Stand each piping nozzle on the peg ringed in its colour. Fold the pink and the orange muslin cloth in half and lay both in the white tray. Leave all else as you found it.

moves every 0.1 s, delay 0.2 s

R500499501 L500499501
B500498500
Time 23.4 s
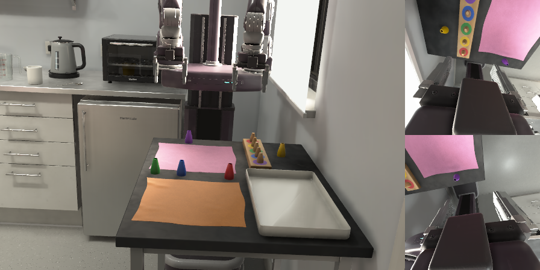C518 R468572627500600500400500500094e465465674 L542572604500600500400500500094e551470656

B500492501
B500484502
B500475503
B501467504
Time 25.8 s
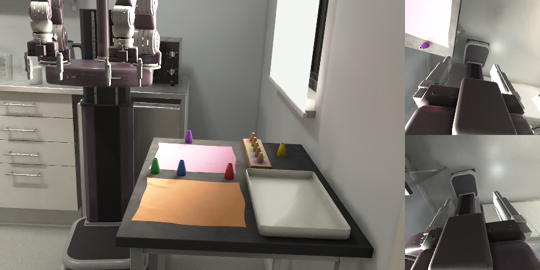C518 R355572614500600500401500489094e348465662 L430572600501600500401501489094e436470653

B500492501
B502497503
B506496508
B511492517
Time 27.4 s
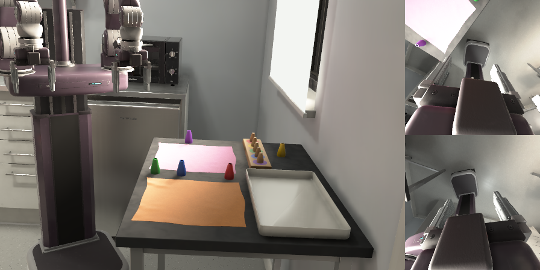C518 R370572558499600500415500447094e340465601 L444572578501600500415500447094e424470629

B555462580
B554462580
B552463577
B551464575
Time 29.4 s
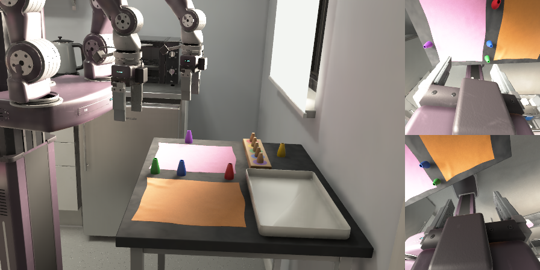C518 R454571501500600499478499402094e406465508 L492571568501600500479500402094e444470588

B537479555
B530483544
B518490528
hold
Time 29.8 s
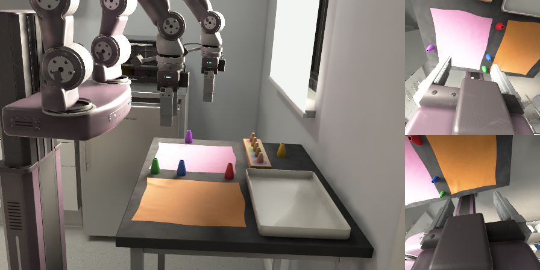C518 R481573499499600500495500400094e429465499 L506572572500600501496501400094e453470584

hold
hold
hold
hold
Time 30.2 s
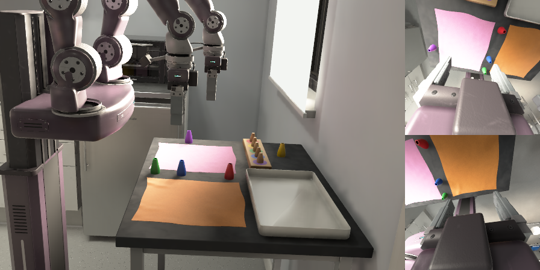C518 R483572501500600499499499400094e435465498 L507572574500600500499500400094e455469584

hold
hold
hold
R498502498500494500500 L495503497500501500497
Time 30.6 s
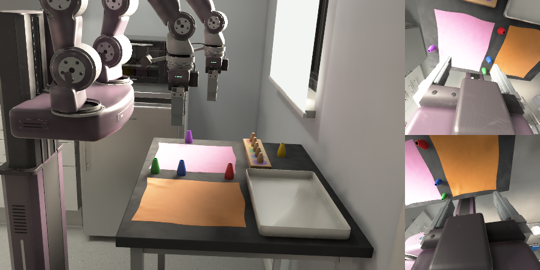C518 R484572501499600500498500400094e436465498 L508572574500600501499501400094e455470584

R500506495500488500494 L493509493500502500493
R502509492500485500500e510501499 L492513490500503500500
R503509491500483499497e511501498 L491513488500503500497
R502509491500482499500e510502498 L490513488500503500500
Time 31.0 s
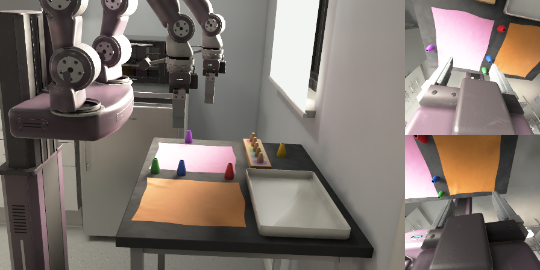C518 R484574499499600500511500401088e437466497 L506575572500600501497501400087e456470583

R501509492499482500497e509503498 L490513489499503500496
R500509492499482500500e509504498 L490513489499503500500
R501509493500481499496e509504497 L490513489500503500497
R501509492500481499500e509504497 L490513489500503499500
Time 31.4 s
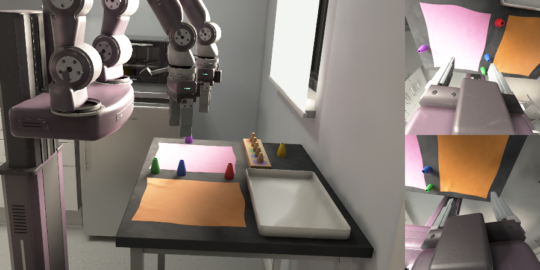C518 R485579495499600500537500407082e442467497 L502581566500600500492500400080e458472580

R501508492500482500497e509503497 L490513490499503499496
R501508492499482500500e510503497 L491512490499503500500
R501509493499482499497 L491512490500503500497
R501509493500482499500 L491512490500503500500
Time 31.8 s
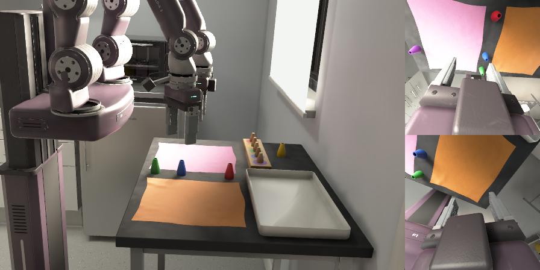C518 R486583492499600500563500422075e447468495 L498588561500600500487500401073e459474577

R501508492500482500497 L491512490499503500496
R501508492499482500500 L490513490499503500500
R501509493499482500497 L490513489500503500497
R501509493500482499500 L491513489500503500500
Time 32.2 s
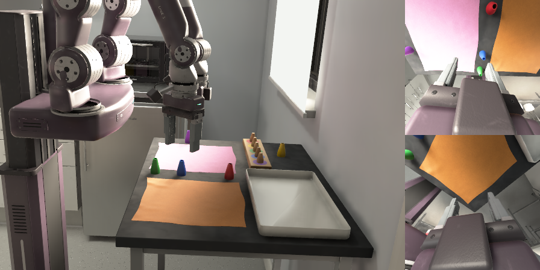C518 R487587488500600500582500443069e451470493 L495593556500600500483500402066e461476573

R501509492500482499496 L491513490499503500496
R501508492500481500500 L490513489499503500500
R501508492499481500497 L490515489500503500496
R501509492499482499500 L490519489500504500500
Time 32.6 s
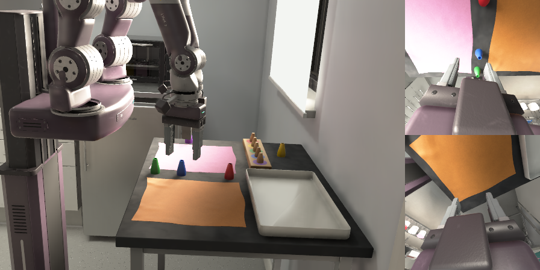C518 R488592485500600500595500469062e455473491 L491600551500600500478500402059e463480568

R501509493500484499500 L490523490499503500500
R501506495500489500500 L493524493499502500500
R500503497499493500500 L496523496
L498514499
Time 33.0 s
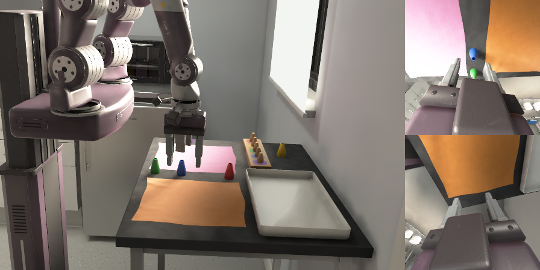C518 R489596481500600501600500494059e459476489 L487609546500600500473500404055e466486561

hold
hold
L498499501
hold
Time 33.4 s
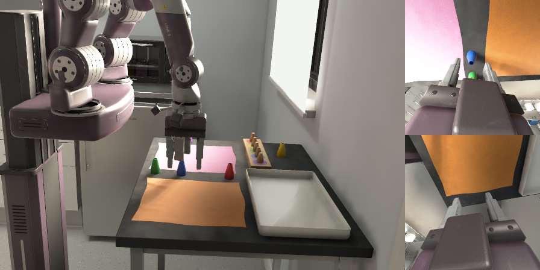C518 R489596481500600500600500499059e460476488 L487614545500600500473500404055e469491558

hold
hold
R499498501 L499499501
hold
hold
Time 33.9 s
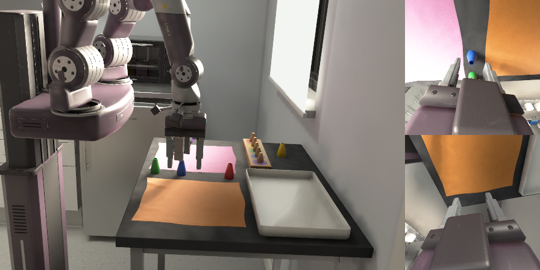C518 R489596481500600500600500498059e460476488 L487615545500600500473500404055e469491558

L499499501
hold
L499504501
L500514502500501499500
L500521502
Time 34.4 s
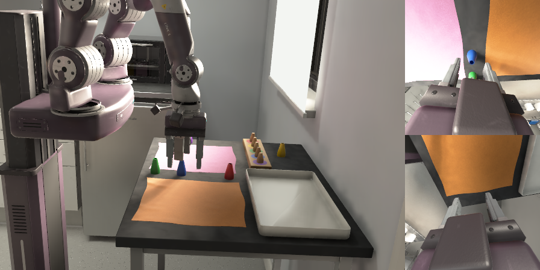C518 R489596481500600500600500498059e460476488 L487614545500600500473500404055e468491558

L500521501
L499519501
L499516501
L499511501500500500460
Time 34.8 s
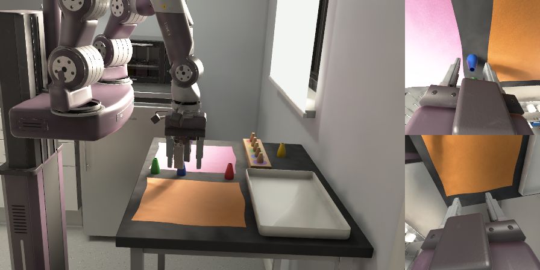C518 R489596481500600500600500498059e460476488 L487623546500600500472500404055e472497555

L499506501500500500460
L499501501500500500460
L499500501500500500471
hold
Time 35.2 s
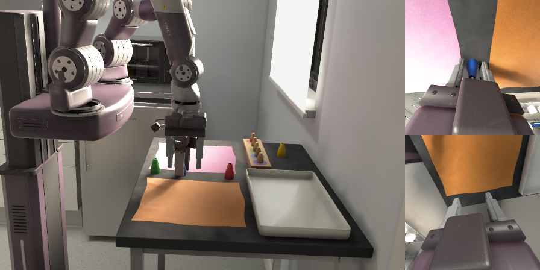C518 R489596481500600500600500498059e460476488 L487628546500600500472500404029e475502554

hold
hold
L499499501
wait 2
L499484501
L500468501
L502457502
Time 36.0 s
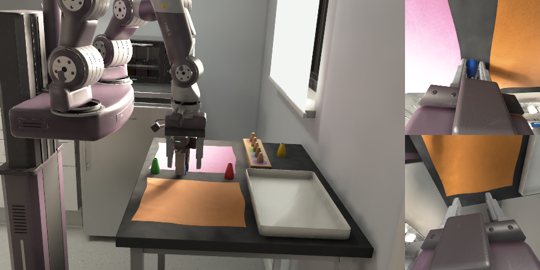C518 R489596481500600500600500498059e460476488 L487627546500600500472500404029e475502554

L508454505500501500500
L522465511500505500500
L536479518500509500500
L545491522500510500500
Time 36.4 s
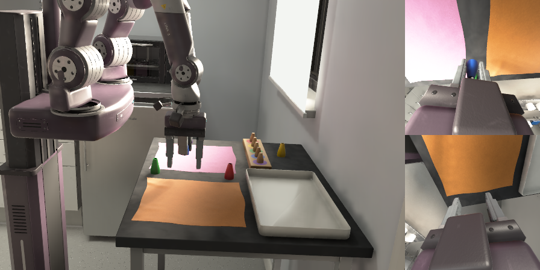C518 R489596481500600500600500498059e460476488 L490609547501600499470500405029e468488560

L548497523501510500500
L547499523501511499500
L547499523500511499500
R498499501 L546499523500511499500
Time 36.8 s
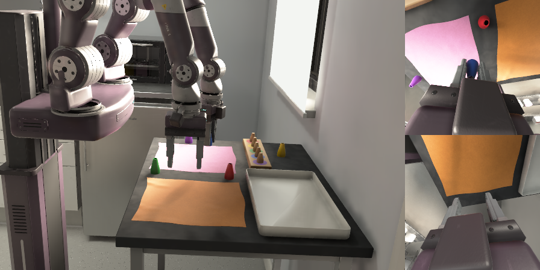C518 R490596481500600500600500498059e460476488 L509606557499600500456499410029e474488569

L547499524500511498500
L547499524501511498500
L548499524501511499500
L546500523500511499500
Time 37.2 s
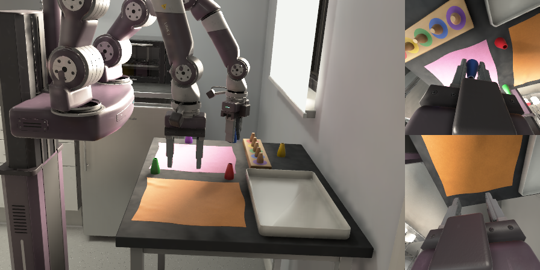C518 R489596481500600500600500498059e460476488 L530606568500600499442499419029e484495577

L543502521500510498500
L530508515500507498500
L517513509500504499500
L508509504
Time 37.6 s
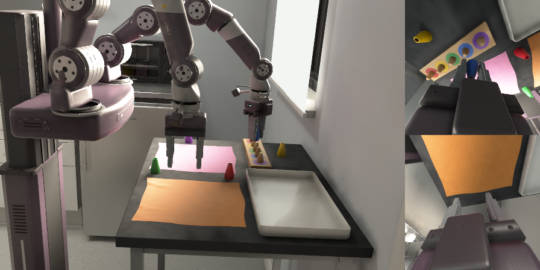C518 R490596481500600500600500498059e460476488 L548607578499600500430499429029e493505583

L501503501
hold
L499499500
L500501500
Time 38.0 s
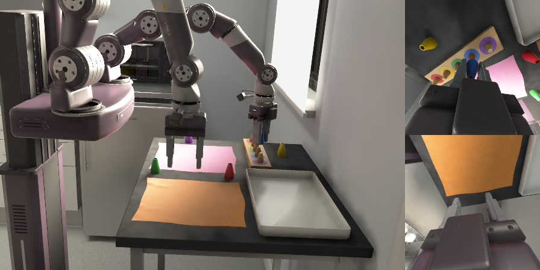C518 R489596481500600500600500498059e460476488 L551611580500600500428500430029e496511584

L499512501
L498522502
L499524502
L500520501
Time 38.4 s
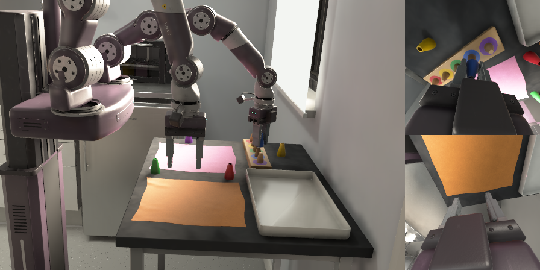C518 R489596481500600500600500498059e460476488 L551615580500600500428500430029e497513584

L499513501
L499505500500500499512
hold
hold
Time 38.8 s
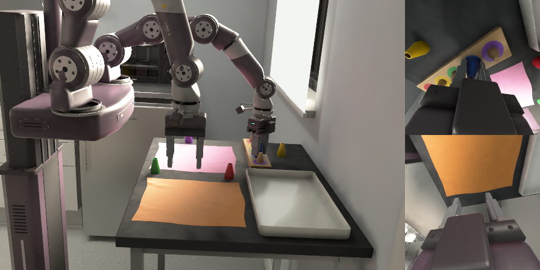C518 R489596481500600500600500498059e460476488 L551623580500600500428500430032e499519584

hold
L499499501
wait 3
L499485500
L498471499
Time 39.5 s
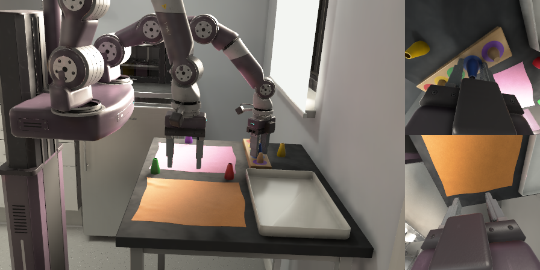C518 R489596481500600500600500498059e460476488 L551623580500600500428500430041e499519584

L494463495500499500500
L490462489500498500504
L481475477500495501500
L473491467500493501503
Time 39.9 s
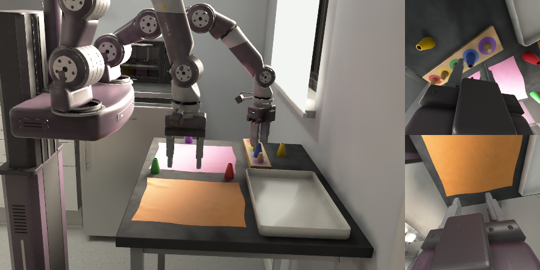C518 R489596481500600500600500498059e460476488 L550610578501600500429501430041e496511584

L470499463500492501500
L469500462500492501503
L469500462500492500500
L470502462500492500503
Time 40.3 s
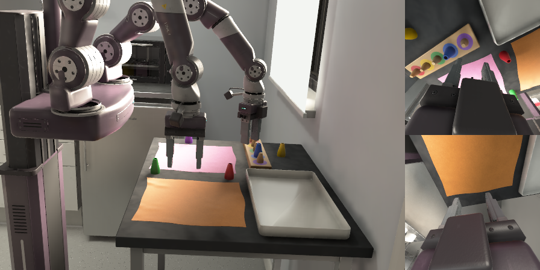C518 R489596481500600500600500498059e460476488 L539606564501600500437500422051e490502576

L472506465499493501500
L475512470499494501500
L484517481500496501500
L492518492
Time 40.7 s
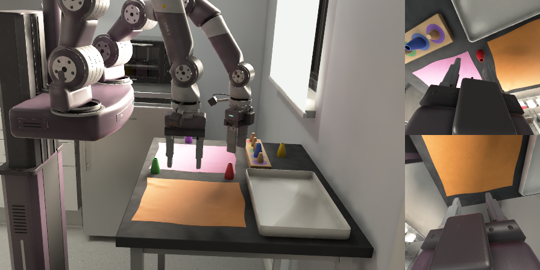C518 R489596481500600500600500498059e460476488 L528608547501600500446501416054e484499566

L497512498499499500500
hold
hold
hold
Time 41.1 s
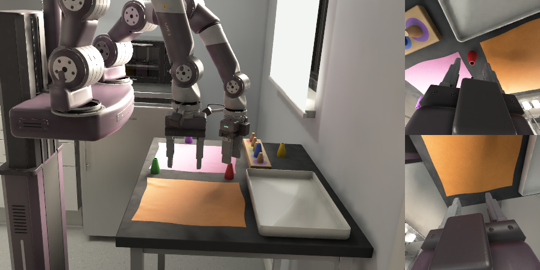C518 R490596481500600500600500498059e460476488 L525615543500600500449500414054e484503562

L499513501
L500527501
L501529501
L500523501
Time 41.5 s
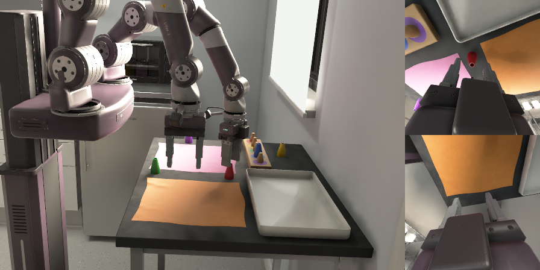C518 R489596481500600500600500498059e460476488 L525619543500600500449500414054e485505561

L499514501
L498506501
L498502501
hold
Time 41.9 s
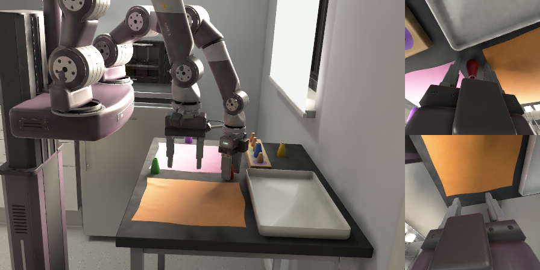C518 R489596481500600500600500498059e460476488 L525628543500600500449500414054e488513560

hold
L500499500500501500460
L500500500500501500460
L499500501500500500461
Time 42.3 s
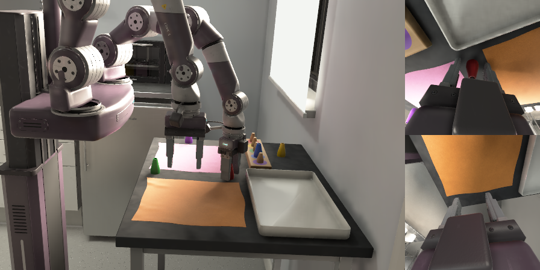C518 R489596481500600500600500498059e460476488 L525628543500600500449500414053e488513560

hold
hold
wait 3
L499484501
L500468501
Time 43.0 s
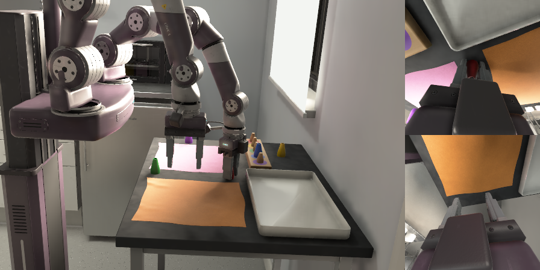C518 R489596481500600500600500498059e460476488 L525628543500600500448500414028e488514560

L500458504
L501455508
L507464522500502500500
L513477537500504500500
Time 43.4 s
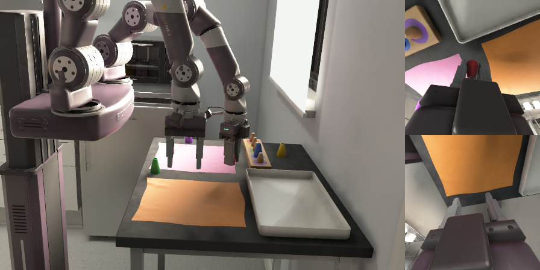C518 R489596481500600500600500498059e460476488 L525614544501600500448500414028e485505562

L516489546500504501500
L518496549501504500500
L518499549501505500500
L517500548501505500500
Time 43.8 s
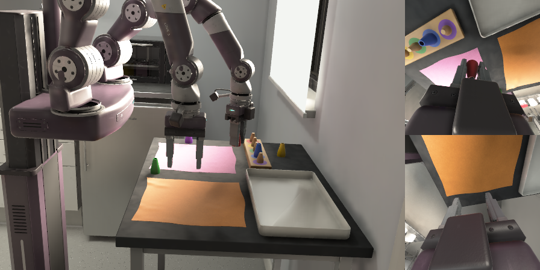C518 R489596481500600500600500498059e460476488 L531606561500600499444499417028e484497572

L517500549501505499500
L517500549500505499500
L518499549500505499500
L517499550501505500500
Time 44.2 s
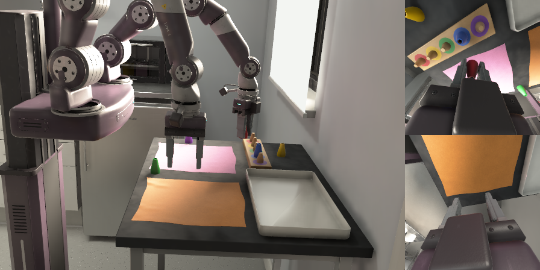C518 R489596481500600500600500498059e460476488 L538606582500600499438499422028e488499584

L517499549501504499500
L518500548501504499500
L517501547501505499500
L516502544501505499500
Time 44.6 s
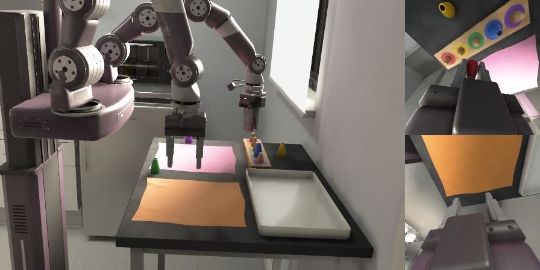C518 R489596481500600500600500498059e460476488 L545606603500600499432499426028e492503596

L511508532
L505514517501501500500
L502510507
hold
